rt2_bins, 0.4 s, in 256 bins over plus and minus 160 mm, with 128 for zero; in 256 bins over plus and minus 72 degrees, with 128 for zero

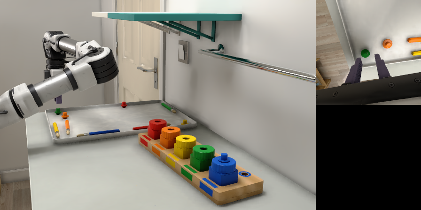R 485 351 66, -1 -1 -100, 5 -100 1, 31. Base. Camera 355 -1025 402, 35 90 -26, 93 -36 1

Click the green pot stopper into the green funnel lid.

0 127 133 123 128 128 128 182 128 128 128
